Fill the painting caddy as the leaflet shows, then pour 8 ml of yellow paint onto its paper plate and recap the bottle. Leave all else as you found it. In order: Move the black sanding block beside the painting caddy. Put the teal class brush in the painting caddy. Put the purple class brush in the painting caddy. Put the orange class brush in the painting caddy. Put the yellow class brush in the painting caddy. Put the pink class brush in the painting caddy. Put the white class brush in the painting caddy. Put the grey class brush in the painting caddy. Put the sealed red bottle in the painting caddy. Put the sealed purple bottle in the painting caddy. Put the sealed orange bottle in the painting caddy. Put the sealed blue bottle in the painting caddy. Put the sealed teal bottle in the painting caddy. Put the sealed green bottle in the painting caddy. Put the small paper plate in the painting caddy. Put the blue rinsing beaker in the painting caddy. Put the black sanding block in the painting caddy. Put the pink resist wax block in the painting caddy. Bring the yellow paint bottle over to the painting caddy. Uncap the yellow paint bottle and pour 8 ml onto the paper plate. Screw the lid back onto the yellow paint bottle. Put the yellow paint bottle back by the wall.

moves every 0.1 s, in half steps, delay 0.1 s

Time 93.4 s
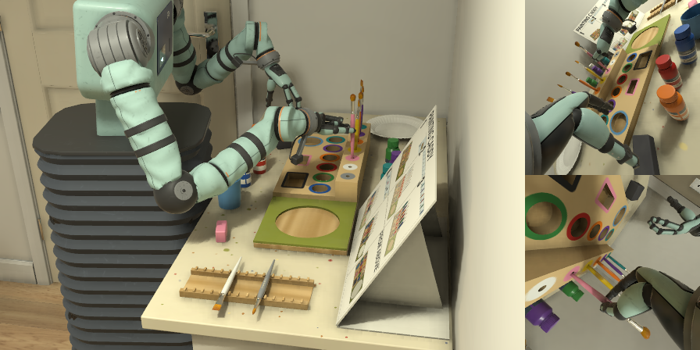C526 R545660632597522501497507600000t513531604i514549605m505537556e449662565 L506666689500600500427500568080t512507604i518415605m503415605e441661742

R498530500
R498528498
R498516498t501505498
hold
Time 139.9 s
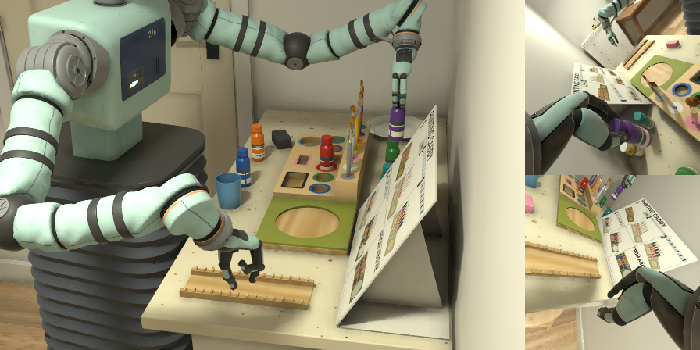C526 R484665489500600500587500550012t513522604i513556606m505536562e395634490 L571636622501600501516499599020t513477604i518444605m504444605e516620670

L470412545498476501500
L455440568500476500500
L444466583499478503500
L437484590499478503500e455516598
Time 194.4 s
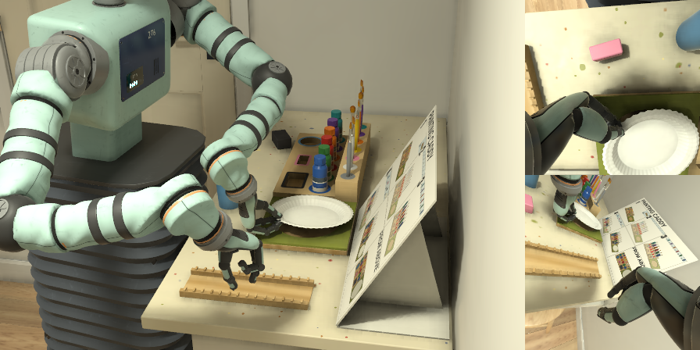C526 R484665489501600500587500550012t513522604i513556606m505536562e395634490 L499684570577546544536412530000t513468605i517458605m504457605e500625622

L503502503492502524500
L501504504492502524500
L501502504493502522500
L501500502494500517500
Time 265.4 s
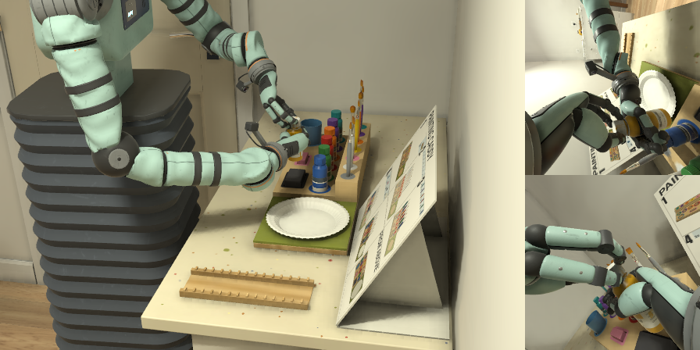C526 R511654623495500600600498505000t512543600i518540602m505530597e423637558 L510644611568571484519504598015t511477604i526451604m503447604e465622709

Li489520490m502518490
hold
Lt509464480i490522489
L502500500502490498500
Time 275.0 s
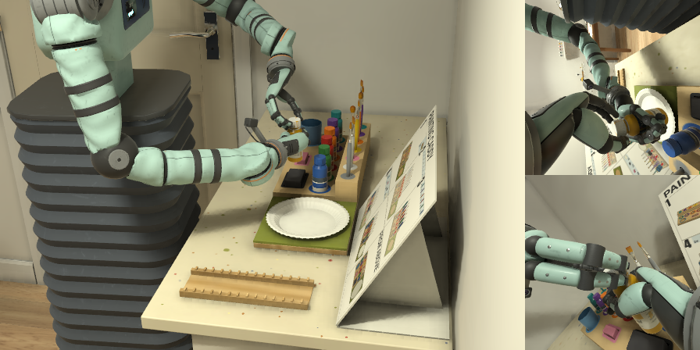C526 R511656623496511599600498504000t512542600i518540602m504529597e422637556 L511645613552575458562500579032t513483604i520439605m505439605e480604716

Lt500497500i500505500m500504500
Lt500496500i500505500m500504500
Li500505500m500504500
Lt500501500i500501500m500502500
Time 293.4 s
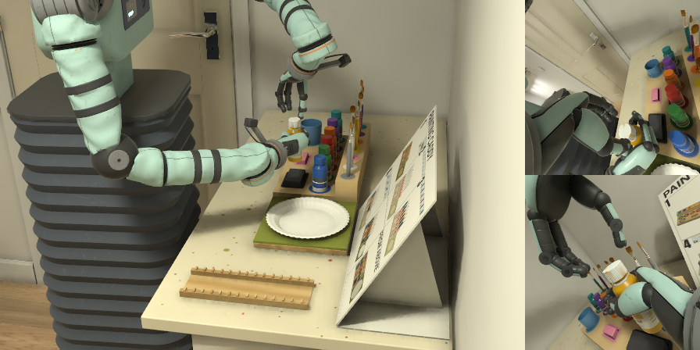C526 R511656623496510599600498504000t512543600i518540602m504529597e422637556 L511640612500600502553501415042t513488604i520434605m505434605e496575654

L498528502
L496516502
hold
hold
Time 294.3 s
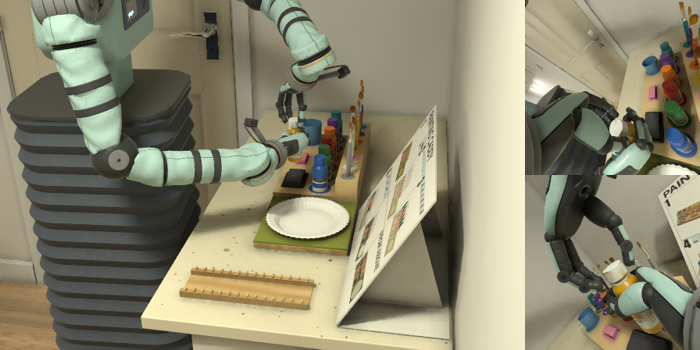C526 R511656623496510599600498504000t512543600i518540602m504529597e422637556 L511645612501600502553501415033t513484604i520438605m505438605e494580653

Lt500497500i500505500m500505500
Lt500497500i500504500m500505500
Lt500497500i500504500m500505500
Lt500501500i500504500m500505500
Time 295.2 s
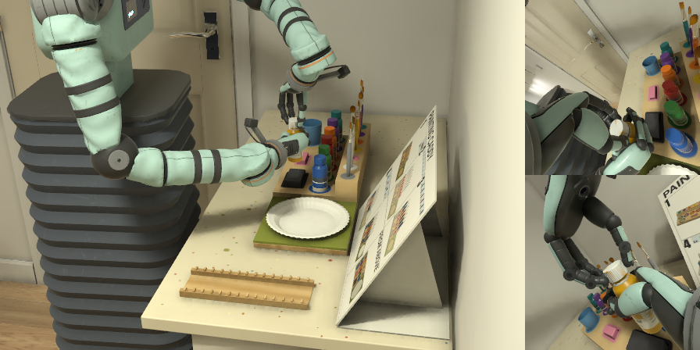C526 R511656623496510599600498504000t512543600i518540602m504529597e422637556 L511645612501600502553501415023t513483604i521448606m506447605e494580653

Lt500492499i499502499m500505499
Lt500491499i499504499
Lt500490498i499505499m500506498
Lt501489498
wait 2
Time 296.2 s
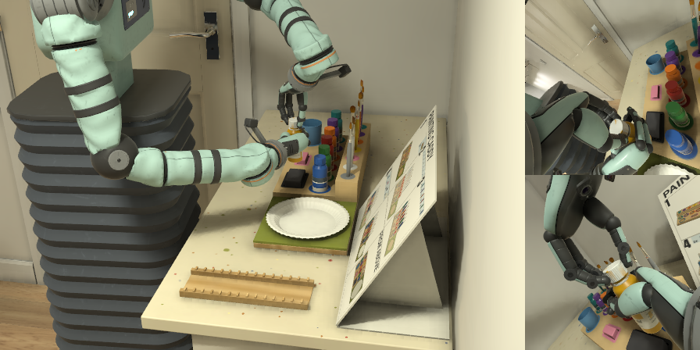C526 R511656623496510599600498504000t512543600i518540602m504529597e422637556 L511645612502600502560501420020t513480604i520448605m506448605e494580653

L498498502500466500500
L498498502500468498500t501489497m499507497
L498498502500474498500
L498498502500484500500t501487497i499506498
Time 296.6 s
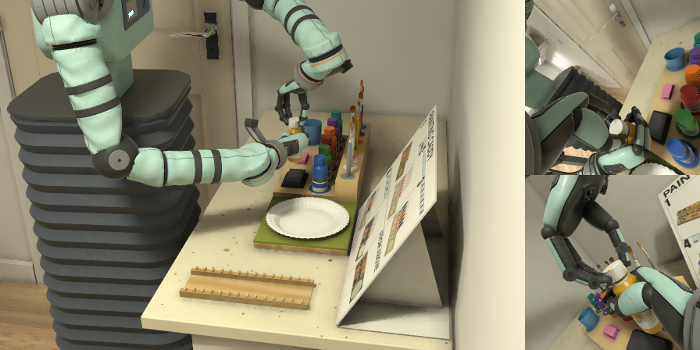C526 R511656623496510599600498504000t512543600i518540602m504529597e422637556 L511645612502600503578501437020t512480604i520448605m505448605e495580654

L498496502498492500500
Lt502486497i499507498m500508497
hold
hold
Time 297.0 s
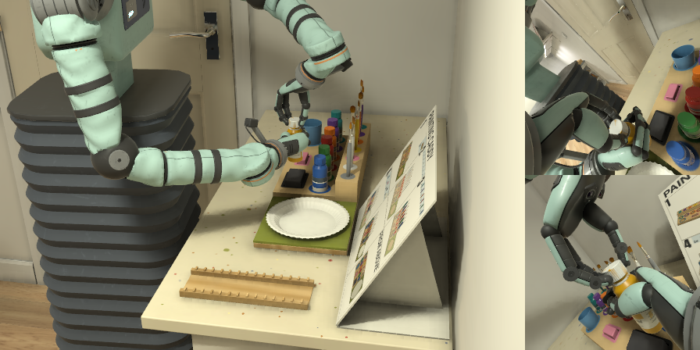C526 R511656623496510599600498504000t512543600i518540602m504529597e422637556 L511645612501600502581500441020t512480604i520448605m505448605e495580655

Lt501493499i499503499m500504499
Lt499500500i499500500m499500500
Lt500501500i500499500m500499500
Lt500501500i500498500m500498500
Lt500502500i500498500m500498500
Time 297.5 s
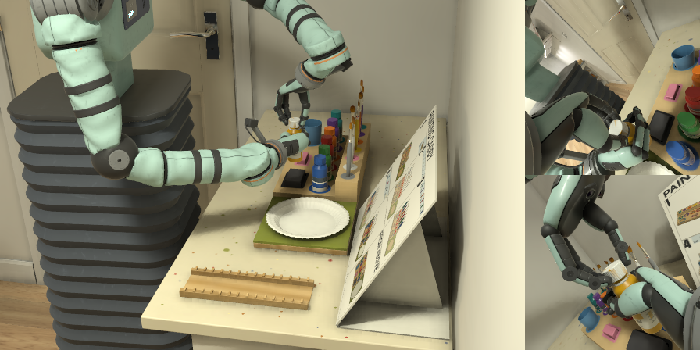C526 R511656623496510599600498504000t512543600i518540602m504529597e422637555 L511645612501600502581500441023t512482604i520446605m505447606e495580655

Lt500503500i500497500m500498500
Lt501508500i500490500m500489500
Lt501512500i500485500m500484500
Lt501508500
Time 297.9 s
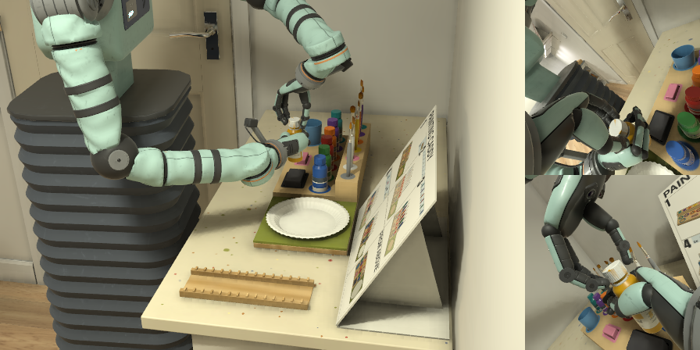C526 R511656623496510599600498504000t512543600i518540602m504529597e422637556 L511645612501600502581500441035t512487605i520439606m505440606e495580655

Lt500503500
Lm501498500
hold
L496490501
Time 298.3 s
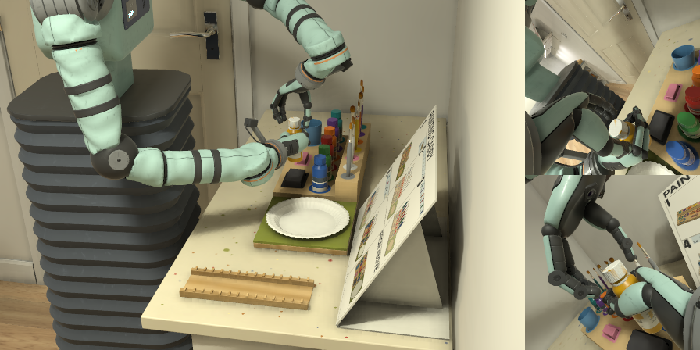C526 R511656623496510599600498504000t512543600i518540602m504529597e422637556 L511645612501600502581500441050t512492605i520430605m505429606e495580655

L496476501
L498468502
L498466502
Ri498476482 L498474502
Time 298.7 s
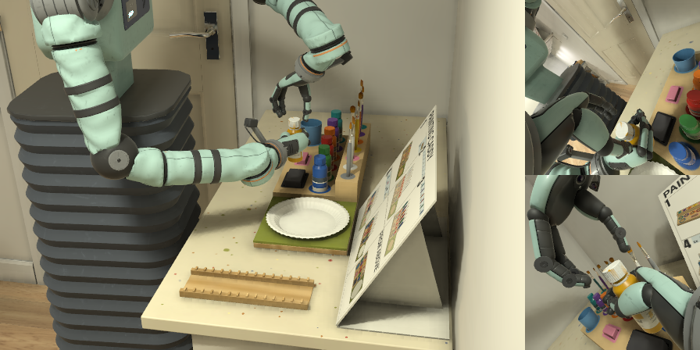C526 R511656623496510599600498504000t512543600i518540602m504529597e422637556 L511640612501600502581500441050t512492605i520430605m506429606e497577656

hold
hold
hold
L498496502500494500500t500499500m500501500
L498496502498486500500t500494500i500502500m500503499
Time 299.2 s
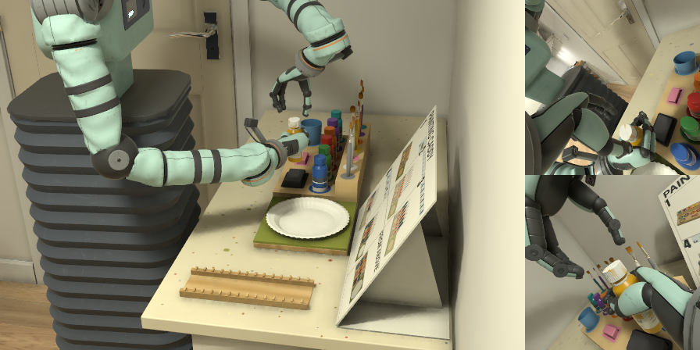C526 R511656623496510599600498504000t512543600i518539602m504529597e422637556 L511638612501600502581500441050t512492605i520430605m506429606e497575657

L498496502494478503500t500498500
L498496502488468504500t500497500
L497498504482456504500t501491499i500505500m500505500
L497498506478446505500t500499500i500501500m500500501e512516575
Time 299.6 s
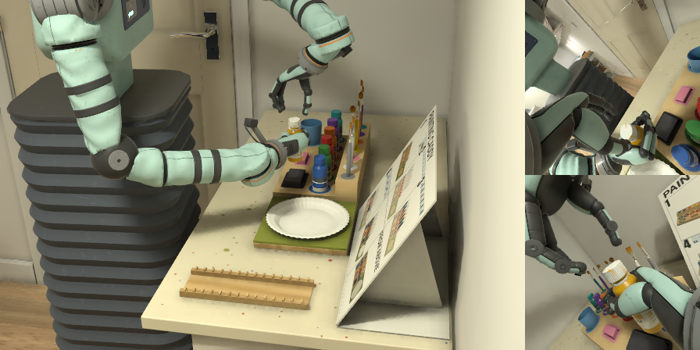C526 R511656623496510599600498504000t512543600i518539602m504529597e422637556 L511638612500600498590499456045t513489605i520431605m506432605e499576661

L497498508470436506500t500493499i500504500m500504500
L495498509462430503500t500504500i500499500m500499500
L493498507459428497500
L493498507459426491500i500499500
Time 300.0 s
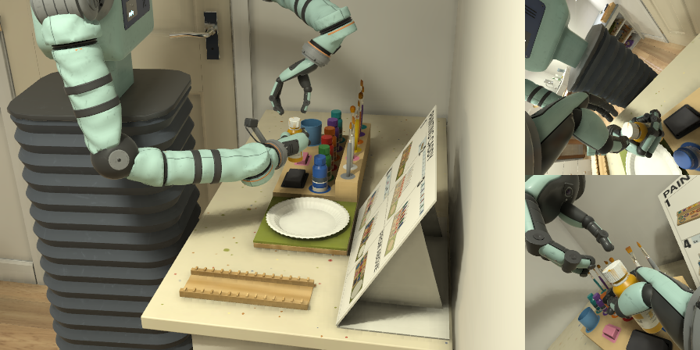C526 R511656623496510599600498504000t512543600i518539602m504529597e422637556 L511638612503597477600497501036t513483604i520435605m506435605e500582682

L493500505460428487500e455550619
L490500503463432483500
L492500501471442482500
L492498499478454483500
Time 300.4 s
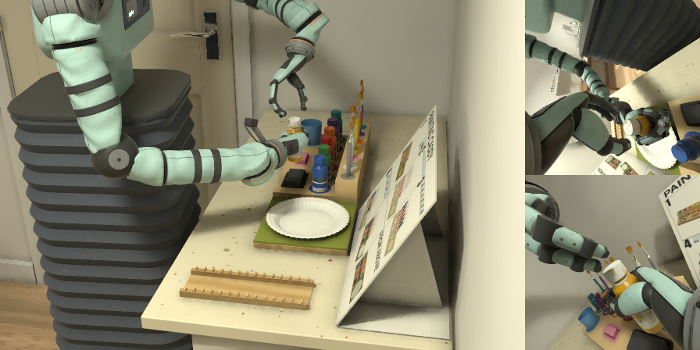C526 R511656624496511599600498504000t512543600i518539602m504529597e422637556 L511638613530586459584496554042t513488604i520434605m506433605e492592708

L492498497482466486500
L494498499489476489500
L496496499493484493500
L496496499493490495500
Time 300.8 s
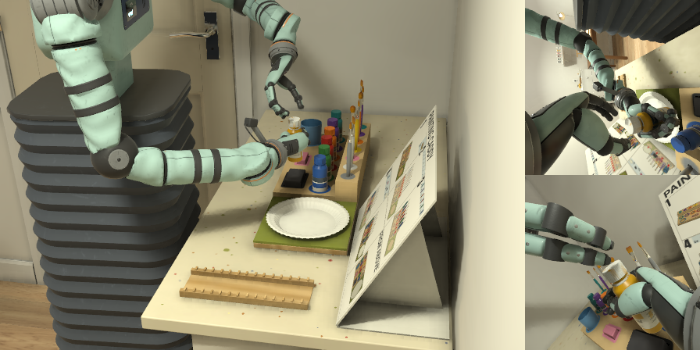C526 R511656623496511599600498504000t512543600i518539602m504529597e422637556 L510638613550577460566497575042t513488604i520434605m506433605e485598716

L496498499496494497500
hold
hold
hold
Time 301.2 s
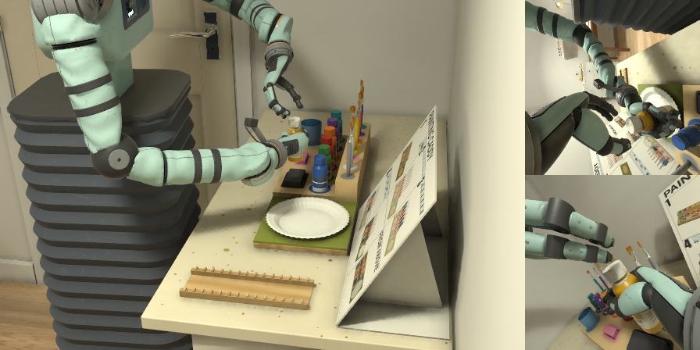C526 R511656623496511599600498504000t512543600i518539602m504529597e422637556 L510638613554574460561498579042t513488604i520434605m506433605e483600717

hold
hold
L498498498
hold
L498498498
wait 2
L498510500
L500524500
L500528500500500502500
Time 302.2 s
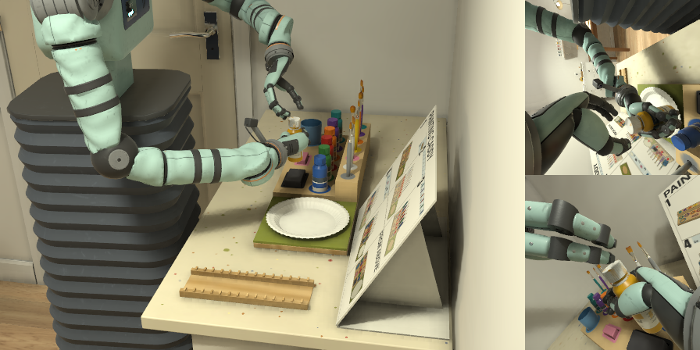C526 R511656623496511599600498504000t512543600i518539602m504529597e422637556 L510639612554574460561498579042t513488604i520434605m506433605e483601716

L498526502
L498514502
hold
hold
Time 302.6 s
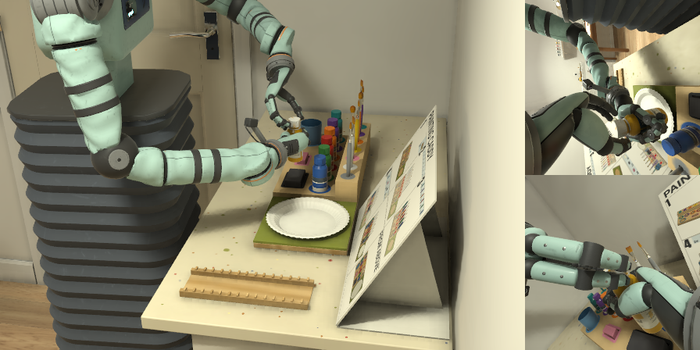C526 R511656623496511599600498504000t512543600i518539602m504529597e422637556 L511645613553575460562498579042t513488604i520434605m506433605e481603716

hold
hold
L498496498
hold
hold
L496496501498500498500
L496498501496500499500
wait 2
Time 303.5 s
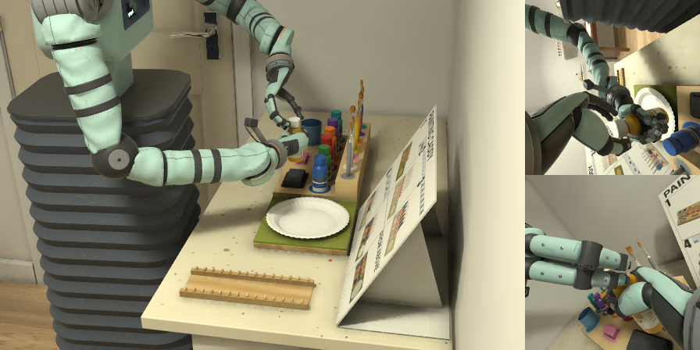C526 R511656623496511599600498504000t512543600i518539602m504529597e422637556 L511645612553574459561499579042t513488604i520434605m506433605e481604716

hold
Lt500494500i500505500m500505500
hold
Li500505500m500505500
Lt500496500i500505500m500505500
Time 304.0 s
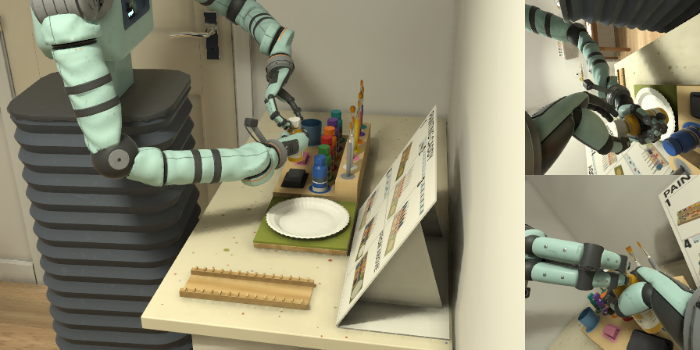C526 R511656623496511599600498504000t512543600i518539602m504529597e422637556 L511645613553574459561499579035t513484604i520437605m506437605e481604716

Lt500496500i500505500m500505500
Li500505500m500505500
Lt500496500i500506500m500505500
Lt500501500i500506500m500505500
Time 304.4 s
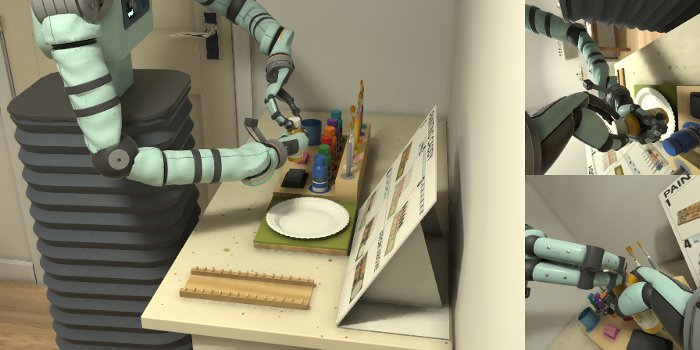C526 R511656623496511599600498504000t512543600i518539602m504529597e422637556 L511645613553574459561499579025t513480604i520443606m506443605e481604716

Li500504500m499500500
Lt500493499i500503499m500502499
Lt501486497i499504498m500504498
Lt501482495i499507497m500507497
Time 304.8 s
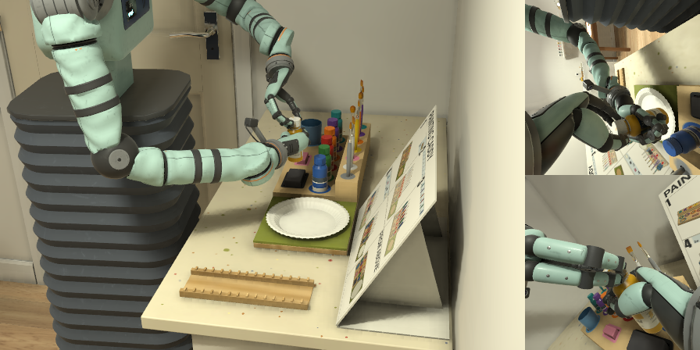C526 R511656623496511599600498504000t512543600i518539602m504529597e422637556 L510645613553574459561499579023t513481605i520446606m505444605e481604716

hold
Lt501484495i499509497m499508497
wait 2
Lt502474491i498514496m500513495
Lt504463482i497520492m499519491
Lt504461480i497521491m499520490
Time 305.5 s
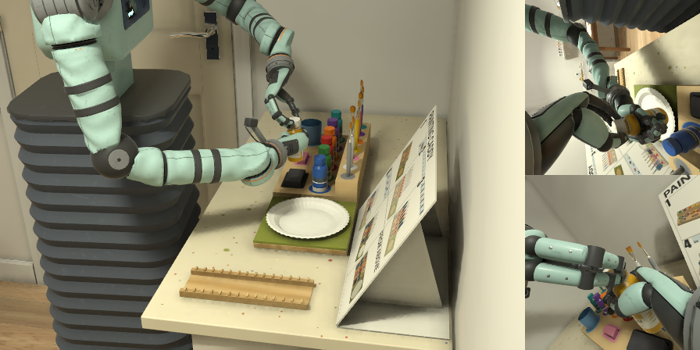C526 R511656623496511599600498504000t512543600i518539602m504529597e422637556 L511645613553574459561499579020t513478604i520446605m505445605e481604716

Lt504461479i497522491m500520490
Lt504461479i495520491m502520490
hold
Li503522490m503520489
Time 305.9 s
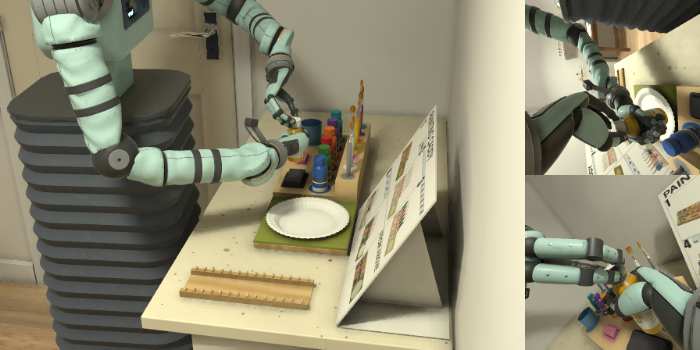C526 R511656623496510599600498504000t512543600i518539602m504529597e423637555 L510645613553574459561499579018t514477604i514446605m501446605e481604716

hold
Lt501469487i503518493m499515493
Lt500488497i501506499m499505498
Lt501500500i499499500m499500500
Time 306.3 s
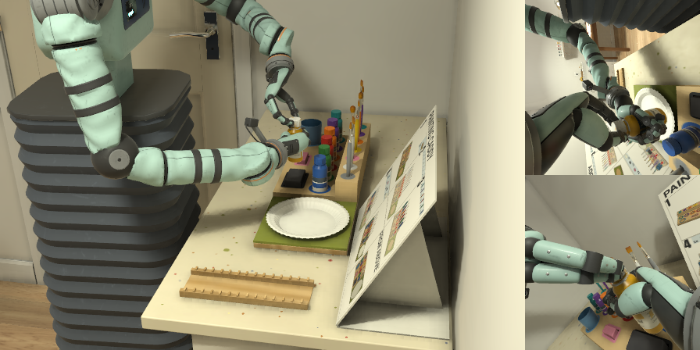C526 R511656623496511599600498504000t512543600i518539602m504529597e423637555 L510645613553574459561499579019t514478604i516447605m506446605e481604716

Lt500501500i497498500m499499500
Lt500501500i498498500m500498500
Lt500501500i499498500m500498500
Lt500505500i499494500m500495500
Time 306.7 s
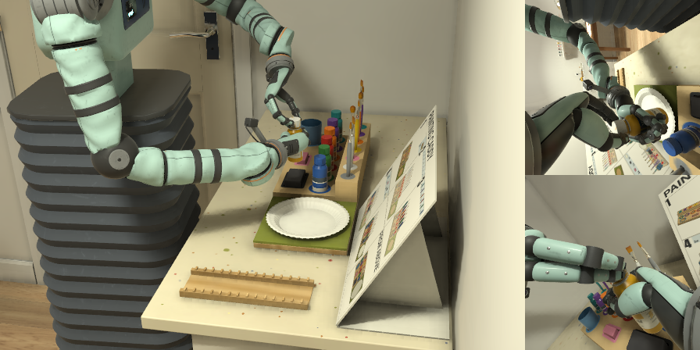C526 R511656623496511599600498504000t512543600i518539602m504529597e422637556 L510645613553574459561499579024t514480605i515444605m505444606e481604716

Lt499507500i501492500m500493500
Lt499505500i501494500
Lt499502500i503497500
hold
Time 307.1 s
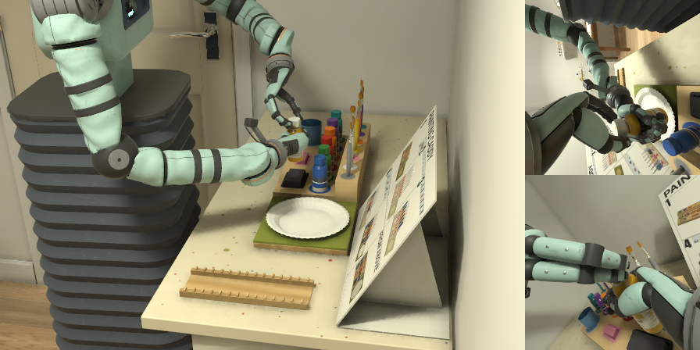C526 R511656623496511599600498504000t512543600i518539602m504529597e422637556 L511645613553574459561499579036t513486605i516437606m505437606e481604716

L500496498t499499500i503500500
Lt500495500i502502500m500504500
L500498498t500494500i502505500m500506500
Lt500494500i501505500
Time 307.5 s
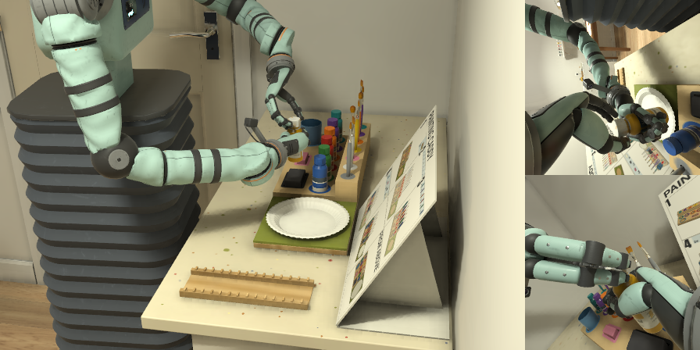C526 R511656623496511599600498504000t512543600i518539602m504529597e422637556 L511645612553574459561499579035t513485605i519437606m505437606e481604716

Lt500495500i500506500m500506500
Lt500495500i500506500m500506500
Lt500500499i500506500m500506500
Lt500498499i500502499m500501499
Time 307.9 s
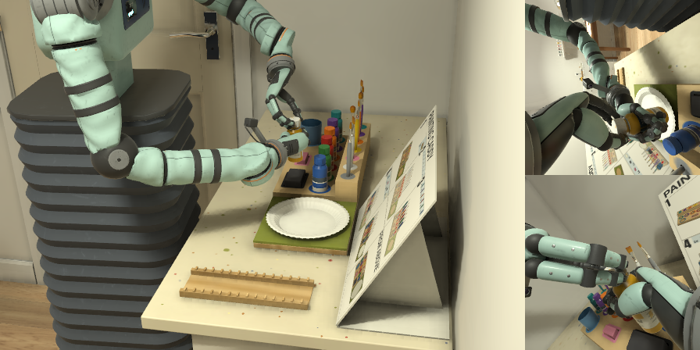C526 R511656623496511599600498504000t512543600i518539602m504529597e422637556 L511645612553574459561499579023t513480605i520444606m505444606e481604716

Lt500491498i499503499m500503498
Lt501484496i499505498m500505497
Lt502481495i499508498m500507497
hold
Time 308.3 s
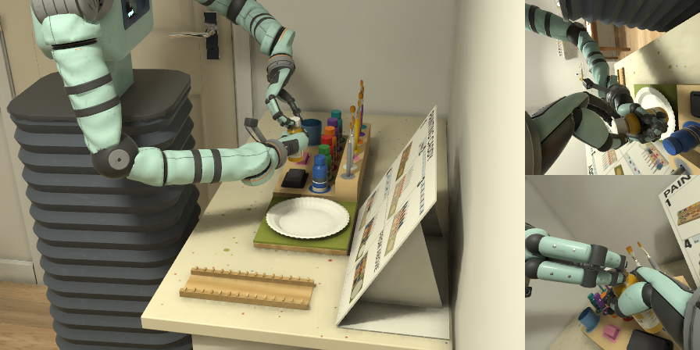C526 R511656623496511599600498504000t512543600i518539602m504529597e422637556 L511645612553574459561499579021t513479604i520445605m505446605e481604716

Lm500507497
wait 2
Lt503473490i498513495m499512495
Lt505462481i497520492m499518491
Lt505461479m499519490
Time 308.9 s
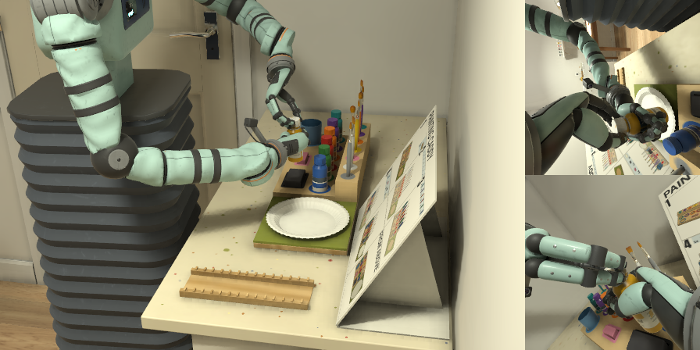C526 R511656623497511599600498504000t512543600i518539602m504529597e422637556 L511645612553574459561499579020t513478604i520445605m506446605e481604716

Lt505460479i496521492
Lm496519491
R498498498500500500500 Lt506461479
hold
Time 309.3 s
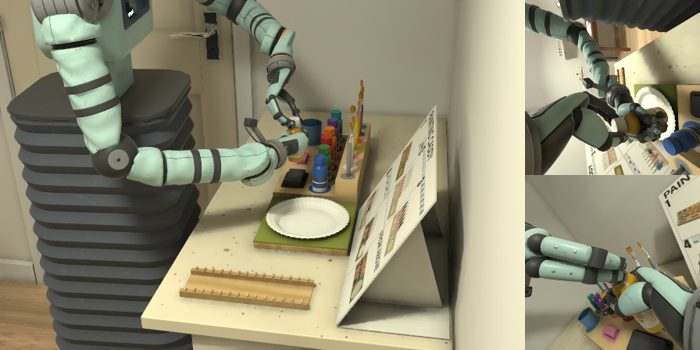C526 R511656623497511599600497504000t512543600i518539602m504529597e422637556 L511645612553574459561500579019t512477604i517445605m507447605e481604716

hold
Lt504468486i500517493m497515493
Lt501488497i501506498m499505498
Lt500501500i500499500m501500500
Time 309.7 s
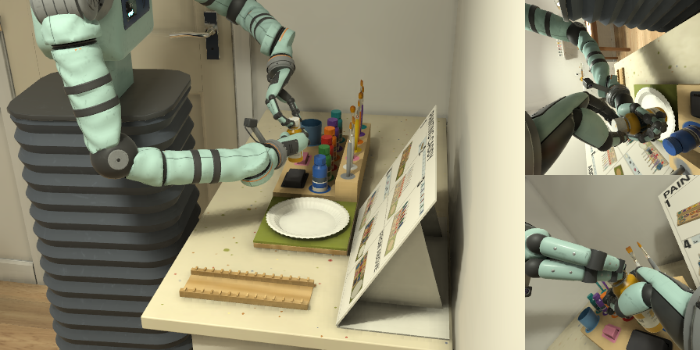C526 R511656623497511599600497504000t512543600i518539602m504529597e422637556 L511645612553574459562499579019t513478604i518445605m507447605e481604716

Lt500501500i499499500m501499500
Lt500501500i499498500m501498500
Lt499501500i499498500
Lt499505499i499495500m500495499
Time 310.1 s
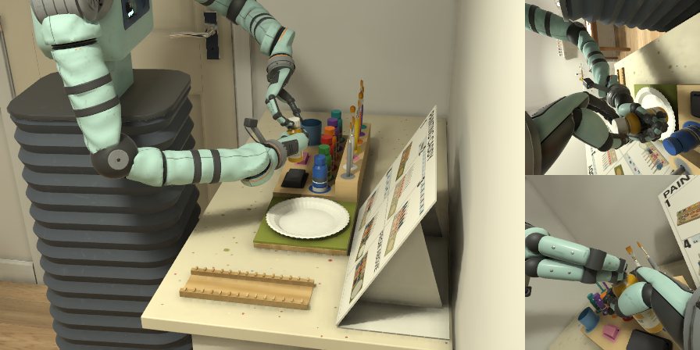C526 R511656623497511599600497504000t512543600i518539602m504529597e422637556 L511645612553574459561499579024t513480605i518443606m508444606e481604716

Lt499508499i500493500m500492499
R498496500 Lt500505500i501495500m499493500
Lt500502500m499496500
Lt500499500i501499499
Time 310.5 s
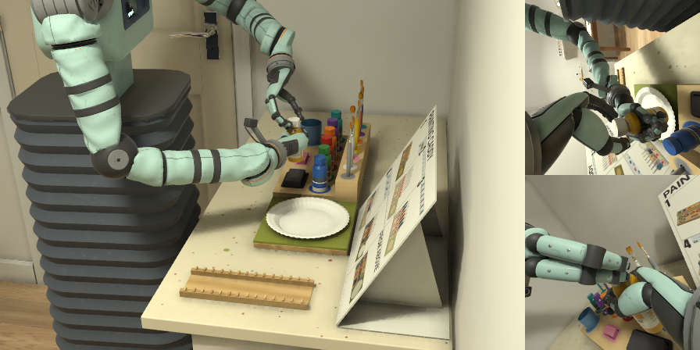C526 R511656623497510599600498504000t512543600i518539602m504529597e422637556 L511645612553574459561499579037t513486604i519437606m507437605e481604716

L496496501i501500500m498500500
L494496503t500496500i501503500m499503500
Lt500495500i501504500m499505500
Li500505500
Lt500496500i500505500m500505500
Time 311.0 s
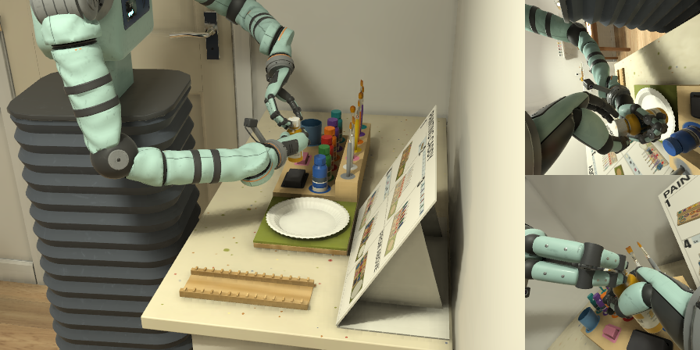C526 R511656623497510599600497504000t512543600i518539602m504529597e422637556 L511645613553574459561499579032t513483604i520439605m506439605e481604716

Lt500497500i500505500m500505500
Lt500497500i500505500m500505500
Lt500501500i500505500m500505500
Lt500497499i500501499m500501499
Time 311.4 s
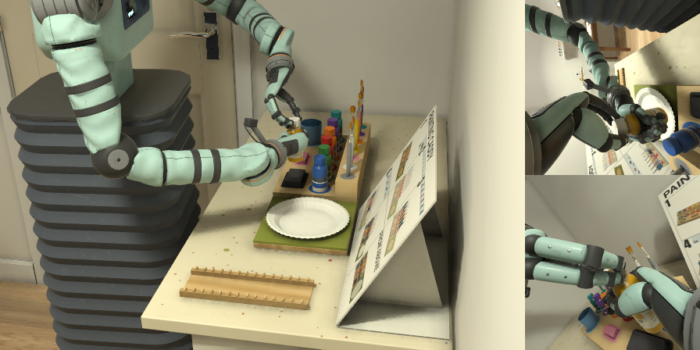C526 R511656623497510599600498504000t512543600i518539602m504529597e422637556 L511645613553574459561499579024t513480604i520444605m506444605e481604716

Lt501490498i499503499m500503499
Lt501483496i499506498m499505497
Lm499506497
Lt501484496i499509498m500508497
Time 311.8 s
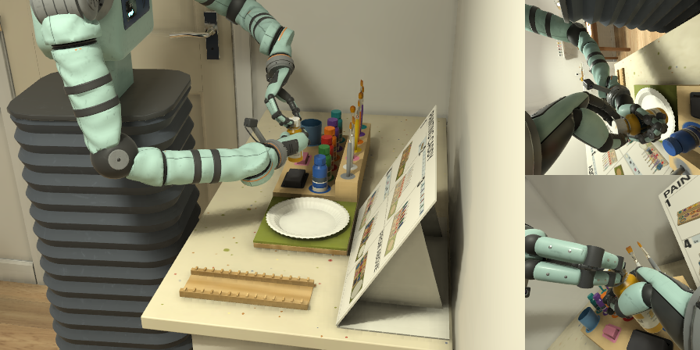C526 R511656623497511599600498504000t512543600i518539602m504529597e422637556 L511645613553574459561499579022t513479604i520445605m505445605e481604716

hold
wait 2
Lt502480494i499510497m499510497
Lt503468486i498516494m499516493
Lt505462480i497520491m498519490
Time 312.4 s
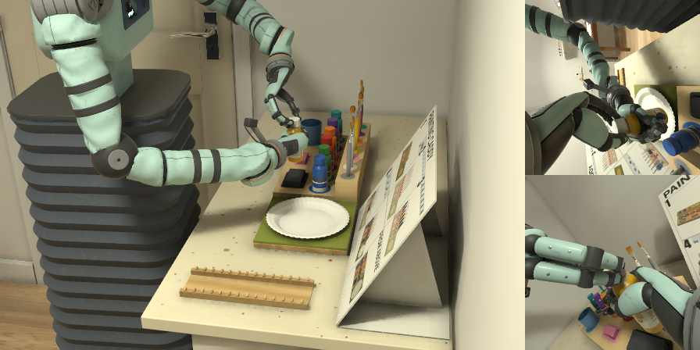C526 R511656623497510599600497504000t512543600i518539602m504529597e422637556 L511645613553574459561499579021t513478604i520445605m506445605e481604716

Lt505462480m498520490
L498498498t504464482i496519492
Lt503472488i497516494m505514494
Lt502474489i497517494m505512495
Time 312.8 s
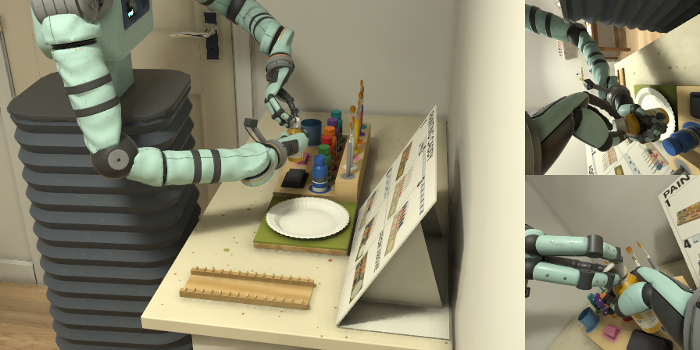C526 R511656623497510599600497504000t512543600i518539602m504529597e422637556 L511645613553574459561500579015t513475603i520446605m500449604e481604716

Lt502470486i497520492m504514493
Ri498477483m501494495 Lt502465482i495523490m501517491
L496502501500492498500t502464481i495524490
L496502499502482498500
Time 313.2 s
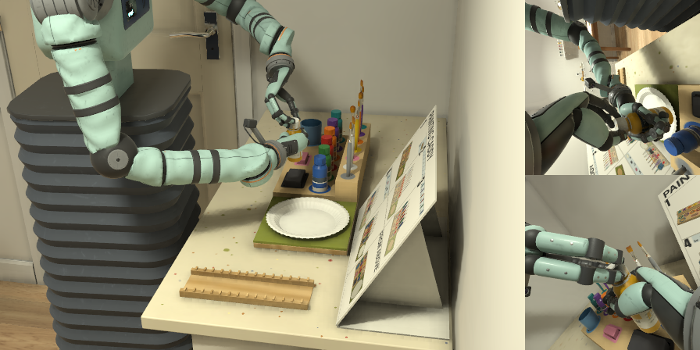C526 R511656624497510599600497503000t512543600i518539602m504529597e422637557 L511644612554574458561500579017t515475604i521445605m504448605e481604716

Rm500495496 L496500497502474498500
L496500497502470498500
L498502498502472498500t503463480m500518490
L498502500500478498500
